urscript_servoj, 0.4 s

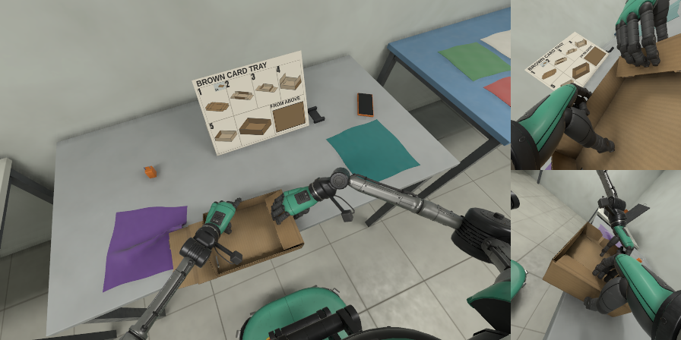R joints 38 43 -55 96 94 -54 -61, 421 -51 851, 1 24 -97, 5 97 24, 48, tips 15 15 125, 21 78 126, 4 79 126, -13 78 121, -28 80 109. L joints 40 53 -68 101 40 -16 17, 503 109 837, 28 -25 -93, -70 61 -37, 67, tips 18 10 123, 15 -100 125, 6 -44 74, -10 -40 66, -21 -39 59. Torso joints 314. Base. Camera 201 111 1601, 49 -15 -86, -34 -94 -4
servoj([0.6570, 0.7435, -0.9523, 1.6794, 1.6470, -0.9405, -1.0589]) # right
rq_move(127) # right
set_thumb([0.015, 0.015, 0.125]) # right
set_index([0.021, 0.078, 0.126]) # right
set_middle([0.004, 0.079, 0.126]) # right
set_ring([-0.013, 0.078, 0.121]) # right
set_little([-0.028, 0.080, 0.109]) # right
servoj([0.6940, 0.9316, -1.1801, 1.7604, 0.7060, -0.2749, 0.3019]) # left
rq_move(76) # left
set_thumb([0.018, 0.010, 0.123]) # left
set_index([0.015, -0.100, 0.125]) # left
set_middle([0.006, -0.044, 0.074]) # left
set_ring([-0.010, -0.040, 0.066]) # left
set_little([-0.021, -0.039, 0.059]) # left
set_torso([0.314])
set_base([0.000, 0.000, 0.0000])

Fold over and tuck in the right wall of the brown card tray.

servoj([0.6878, 0.7282, -0.9828, 1.6713, 1.5951, -0.9650, -1.0107]) # right
rq_move(141) # right
set_thumb([0.015, 0.019, 0.124]) # right
set_index([0.021, 0.075, 0.125]) # right
set_middle([0.005, 0.077, 0.126]) # right
set_ring([-0.013, 0.072, 0.121]) # right
set_little([-0.028, 0.074, 0.109]) # right
servoj([0.6736, 0.9259, -1.1757, 1.7461, 0.6912, -0.2586, 0.3058]) # left
rq_move(117) # left
set_thumb([0.019, 0.008, 0.123]) # left
set_index([0.016, -0.091, 0.127]) # left
set_base([0.000, 0.000, 0.0001])
